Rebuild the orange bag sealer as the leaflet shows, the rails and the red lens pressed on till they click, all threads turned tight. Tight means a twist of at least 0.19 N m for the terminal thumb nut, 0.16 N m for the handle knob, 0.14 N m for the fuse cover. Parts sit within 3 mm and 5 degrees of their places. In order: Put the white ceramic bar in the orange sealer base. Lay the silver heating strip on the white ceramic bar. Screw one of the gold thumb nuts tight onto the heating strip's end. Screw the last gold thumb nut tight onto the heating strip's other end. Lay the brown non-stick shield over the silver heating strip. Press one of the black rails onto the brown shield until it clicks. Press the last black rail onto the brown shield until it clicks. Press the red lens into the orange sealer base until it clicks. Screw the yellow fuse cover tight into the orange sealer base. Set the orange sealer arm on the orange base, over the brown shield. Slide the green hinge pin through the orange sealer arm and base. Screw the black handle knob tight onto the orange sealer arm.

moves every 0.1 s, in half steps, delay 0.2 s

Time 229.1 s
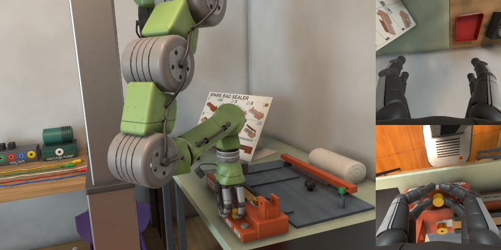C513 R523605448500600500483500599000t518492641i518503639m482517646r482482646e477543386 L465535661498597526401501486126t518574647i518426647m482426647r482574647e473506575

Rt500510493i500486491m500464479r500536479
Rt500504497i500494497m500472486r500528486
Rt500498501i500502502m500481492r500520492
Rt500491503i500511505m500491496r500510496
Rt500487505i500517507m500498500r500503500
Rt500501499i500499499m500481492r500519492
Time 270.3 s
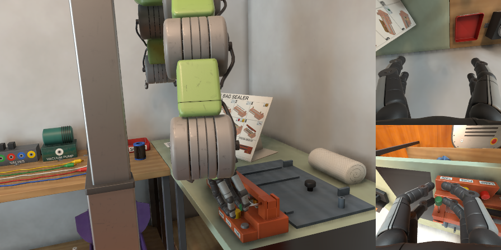C513 R525595433534593484473526593012t519486646i518514647m482514647r482486647e503534366 L465535661498597526401501486126t518574647i518426647m482426647r482574647e473506575

Rr500514496
hold
Rm500486494r500514495
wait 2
R504500499r500514494
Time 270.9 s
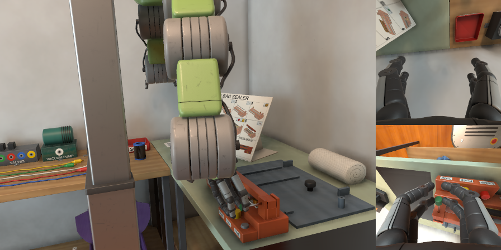C513 R525595433534592484473526593012t519486646i518514647m482514647r482486647e503534366 L465535661498597526401501486126t518574647i518426647m482426647r482574647e473506575

R511500500
R513500500
R512500502r500514494
R516500503
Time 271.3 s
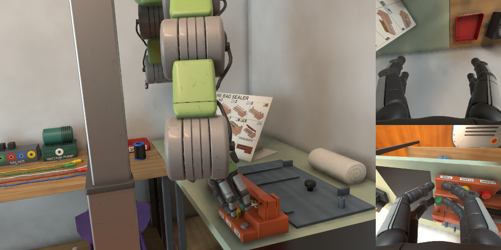C513 R526595433534593484473526593012t519486646i518514647m482514647r482486647e500534366 L465535661498597526401501486126t518574647i518426647m482426647r482574647e473506575

R521500505
R523500506r500514493
R524498504
R522498503
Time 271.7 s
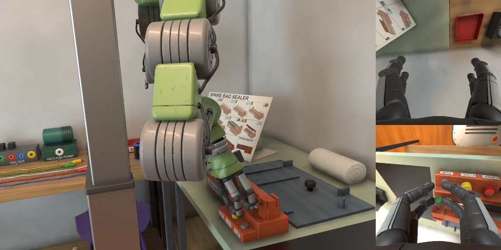C513 R529595434534593484473526593012t519486646i518514647m482514647r482486647e492535369 L465535661498597526401501486126t518574647i518426647m482426647r482574647e473506575

R518500504
R512500502
R509500499
Rr500515494
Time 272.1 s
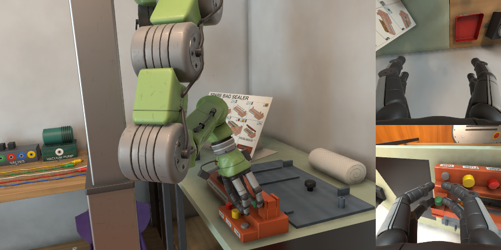C513 R534595435534593484473526593012t519486646i518514647m482514647r482486646e484537374 L465535661498597526401501486126t518574647i518426647m482426647r482574647e473506575

R501500498
hold
hold
Rm500486494
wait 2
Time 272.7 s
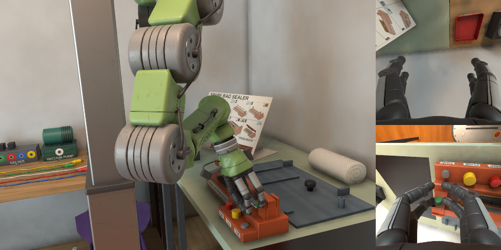C513 R535595436534593484473526593012t519486646i518514647m482514647r482486646e483538375 L465535661498597526401501486126t518574647i518426647m482426647r482574647e473506575

Rt500494501i500507500m500493495r500508496
Rt500492500i500508500m500496495r500505496
Ri500507500m500497496r500504496
Rm500498497r500502497
Rm500499498r500501498
Rm500500499r500500499
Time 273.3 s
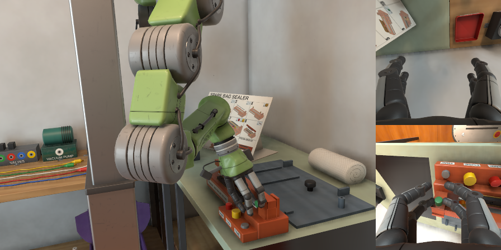C513 R535595435534593484473526593026t519479646i518521647m482515644r482485645e483538375 L465535661498597526401501486126t518574647i518426647m482426647r482574647e473506575

R498490499m500501501r500499501
R499476497m500502501r500498501
R504466501500498500500m500504502r500495502
R513462507501494503500m500505502r500495502
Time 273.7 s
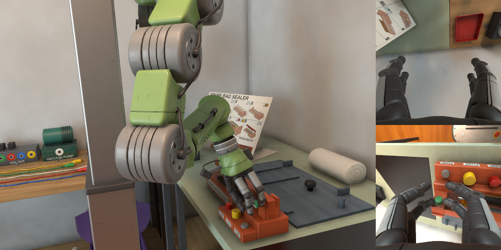C513 R535594436534593484473526593028t519478646i518522647m482516643r482485644e484538375 L465535661498597526401501486126t518574647i518426647m482426647r482574647e473506575

R527464520501486504500m500504502r500496502
R542470536499478508500r500497501
R556478545501470509500
R563484550501466509500r500499500
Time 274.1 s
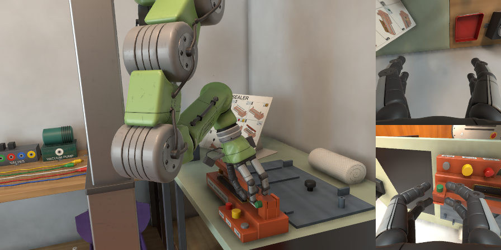C513 R538586438534593486468525591028t519478646i518522647m482521646r482480646e481539380 L465535661498597526401501486126t518574647i518426647m482426647r482574647e473506575

R565490550499466508500
R565496550500466506500
R563502550500466506500
R562508552499466508500
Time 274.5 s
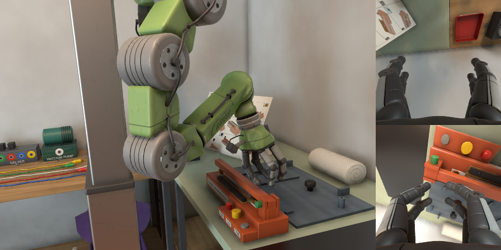C513 R549583448530595493448522582028t519478646i518522647m482522646r482478647e483546399 L465535661498597526401501486126t518574647i518426647m482426647r482574647e473506575

R562512553497466508500
R559512555497466508500
R559514557497466509500
R557518554497466509500
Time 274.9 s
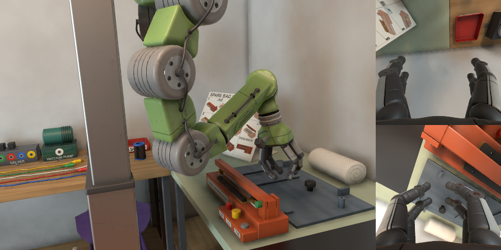C513 R565584462524597499425519564028t519478646i518522647m482522646r482478647e496549414 L465535661498597526401501486126t518574647i518426647m482426647r482574647e473506575

R557518554497468509500
R556520553496468511500
R553520555498468512500
R553520555498468512500
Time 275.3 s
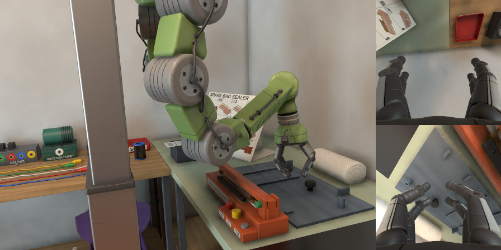C513 R578588474516599501410514542028t519478646i518522647m482522646r482478647e511549427 L465535661498597526401501486126t518574647i518426647m482426647r482574647e473506575

R551522554498470512500
R548522551498472512500
R535524538499478508500
R519524519501488504500
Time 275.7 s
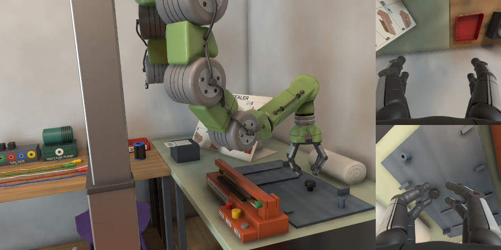C513 R589593486506600501402506521028t519478646i518522647m482522646r482478647e527545440 L465535661498597526401501486126t518574647i518426647m482426647r482574647e473506575

R504522506502494501500
R500514500
R498508499
R500502500500500500500
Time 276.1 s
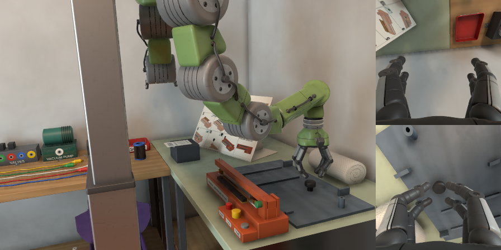C513 R596598493500600500400500508028t519478646i518522647m482522646r482478647e535542445 L466535662498597526401501486126t518574647i518426647m482426647r482574647e472506575

hold
R499498497
hold
hold
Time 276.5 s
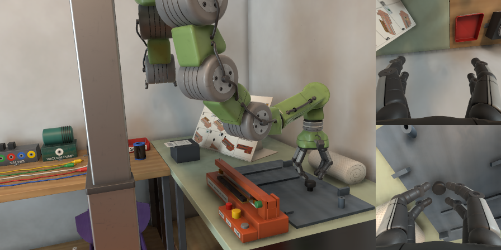C513 R596600493500600500400500507028t519478646i518522647m482522646r482478647e535542446 L465535661498597526401501486126t518574647i518426647m482426647r482574647e472506575

hold
hold
hold
hold
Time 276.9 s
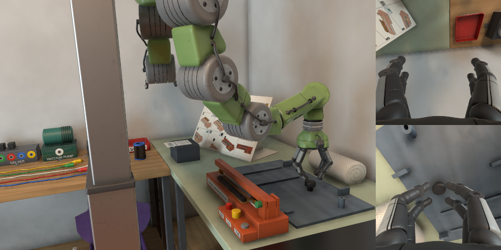C513 R596600493500600500400500507028t519478646i518522647m482522646r482478647e535542445 L465535661498597526401501486126t518574647i518426647m482426647r482574647e472506575

R498506499500494500500t500498500i500502500m500502500r500498500
R497514501500488500500
R496520501500488500500
R496524499500490500500
R499526497
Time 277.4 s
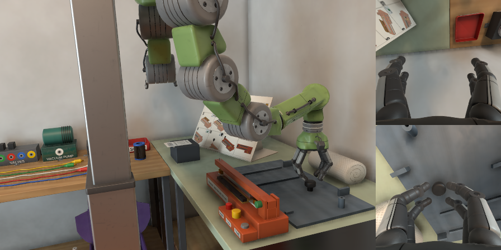C513 R596601493500600500400500502031t519476646i518523647m482523646r482477647e535542446 L465535661498597526401501486126t518574647i518426647m482426647r482574647e473506575

R499524497
R499514497
hold
hold
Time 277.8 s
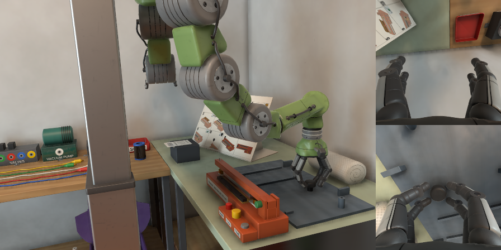C513 R595607494499600500400499498032t519476646i518524647m482524646r482476647e535543446 L465535661498597526401501486126t518574647i518426647m482426647r482574647e472506575

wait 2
Rt500502500i500497500m500498500r500503500
Rt500508500i500494500m500492500r500505500
Rt500510500m500496500r500505500
Rt500504500i500494500m500495500r500505500
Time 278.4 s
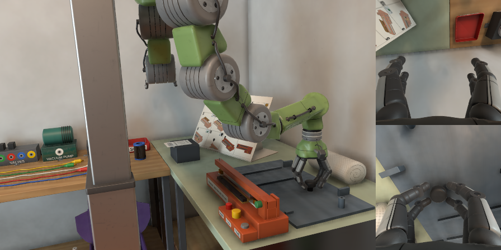C513 R595608494500600500400500498031t519476646i518523647m482523646r482477647e535543446 L465535661498597526401501486126t518574647i518426647m482426647r482574647e472506575

Rt500503500i500495500m500495500r500505500
Rt499500500i500498499m500499500r500501500
Rt500505498i500493497m500494497r500507497
Rt500509497i500487495m500488495r500513495
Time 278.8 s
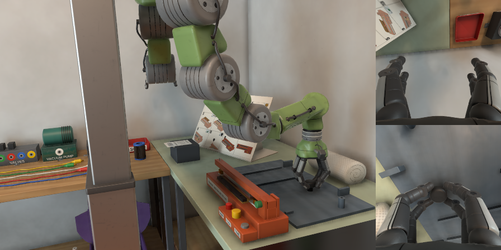C513 R595608494500600500400500498017t519484646i518517647m482517647r482483647e535543446 L465535661498597526401501486126t518574647i518426647m482426647r482574647e472506575

R498496499t500511496i500485494m500485494r500515494
R498482499
R492466499501498498500
R470462507503492499500
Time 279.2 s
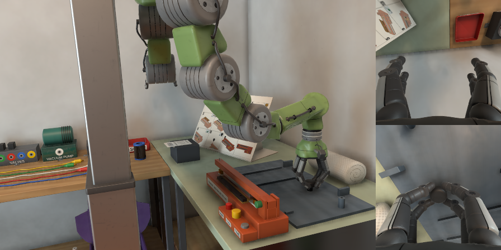C513 R595607494500600500400500498011t519487646i518513646m482515645r482485646e535543446 L465535661498597526401501486126t518574647i518426647m482426647r482574647e472506575

R445466517503486499500i500488495
R424466524503480497500
R407466529506474496500
R402466531505474498500
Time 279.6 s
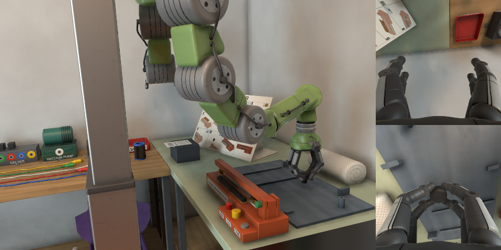C513 R591601495501600501400501494010t519487646i518513645m482514645r482485646e530544444 L465535661498597526401501486126t518574647i518426647m482426647r482574647e472506575

R401466533503474497500
R401466533503472499500
R401468533500472500500
R403468534497474501500
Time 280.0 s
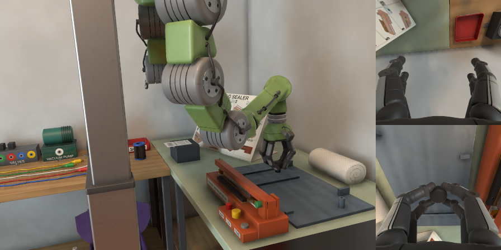C513 R571594502504600505403505476010t519487646i518513645m482514645r482485646e519546441 L465535661498597526401501486126t518574647i518426647m482426647r482574647e473506575

R401468533497474501500
R401468533497472503500
R401468533494472504500
R406470533494474504500
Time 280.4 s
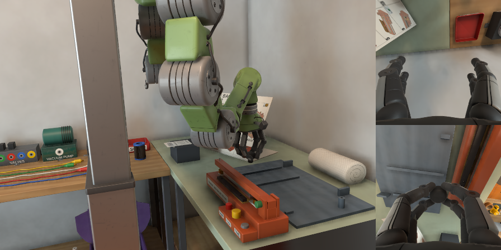C513 R550586510504600505410506456010t519487646i518513645m482514645r482485646e513545441 L465535661498597526401501486126t518574647i518426647m482426647r482574647e473506575

R414474529494476504500
R440492519497484503500
R470508508499492502500
R487512502
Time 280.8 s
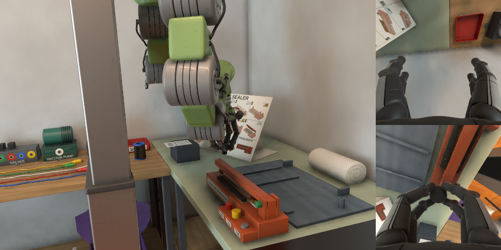C513 R526579518501600500422501437010t519487646i518513645m482514645r482485646e509540446 L465535661498597526401501486126t518574647i518426647m482426647r482574647e473506575

R494508500501498503500
hold
hold
hold
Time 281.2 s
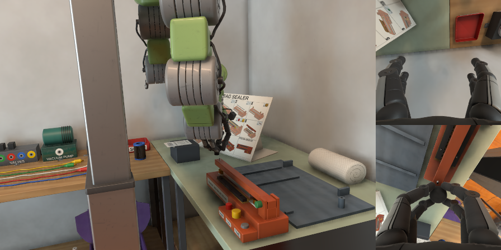C513 R522581520501600500425500434010t519487646i518513645m482514645r482485646e508541447 L465535661498597526401501486126t518574647i518426647m482426647r482574647e473506575

hold
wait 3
R507498492
R513500486
R512500485
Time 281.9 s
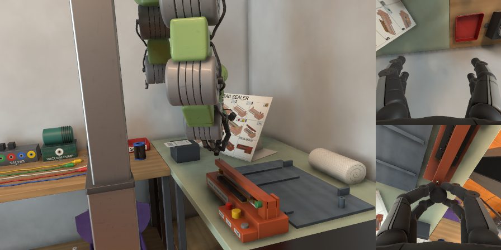C513 R522581520500600500425500434010t519487646i518513645m482514645r482485646e508541447 L465535661498597526401501486126t518574647i518426647m482426647r482574647e473506575

R508500488
R505502493
R501504498
R498506499
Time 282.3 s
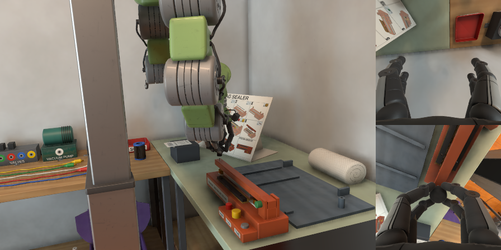C513 R524582518500600500425500434010t519487646i518513645m482514645r482485646e509541445 L465535661498597526401501486126t518574647i518426647m482426647r482574647e473506575

R498508499
R499508497
R499508496
Rt499509495m500488495
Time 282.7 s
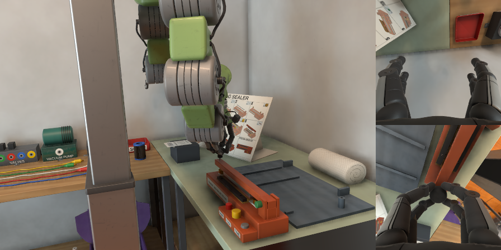C513 R525583518500600500425500434010t519487646i518513645m482514645r482485646e509542445 L465535661498597526401501486126t518574647i518426647m482426647r482574647e473506575

R499502497
hold
hold
hold
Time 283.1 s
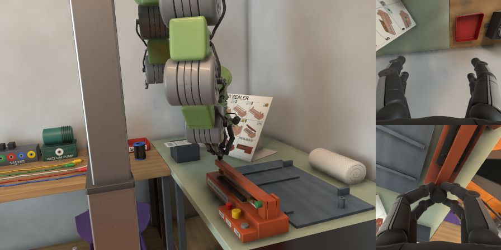C513 R525584518500600500425500434009t519488645i518513645m482514645r482486645e509543445 L465535661498597526401501486126t518574647i518426647m482426647r482574647e473506575

hold
R496498499500508500500
R496498499500542500500t500508497i500489496m500487495r500514494
R499498497500576500500
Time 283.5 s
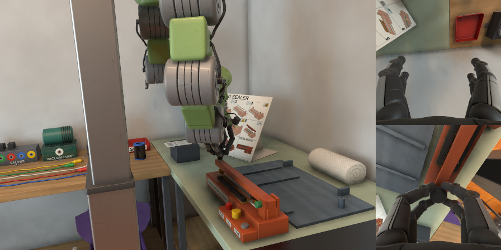C513 R525585518500600500425500434009t519488644i518513645m482514645r482486645e509543445 L465535661498597526401501486126t518574647i518426647m482426647r482574647e473506575

R499498497500592500500
R499500497500596500500
R498498499500596500500i500487495r500513495
R498498499500596500500
